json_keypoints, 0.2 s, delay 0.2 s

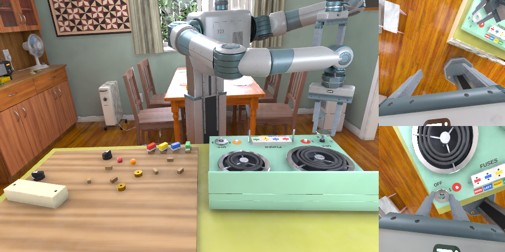R 657 34 106, 0 0 -100, -88 -47 0, 48. L 459 263 329, 0 0 -100, 0 -100 0, 128. Base. Camera 1165 -752 507, -82 40 -40, 46 89 -5
{"right": {"points": [656.5, 33.6, 226.3, 686.5, 49.9, 106.4, 626.6, 18.3, 106.2]}, "left": {"points": [459.4, 263.5, 449.0, 459.2, 189.4, 329.1, 459.2, 337.4, 329.0]}, "base": [0.0, 0.0, 0.000]}

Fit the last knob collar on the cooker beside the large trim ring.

{"right": {"points": [655.4, 34.3, 202.7, 681.0, 48.3, 82.8, 629.9, 21.3, 82.7]}, "left": {"points": [459.4, 263.2, 449.1, 459.2, 189.3, 329.0, 459.2, 337.3, 329.2]}, "base": [-0.1, 0.1, 0.000]}
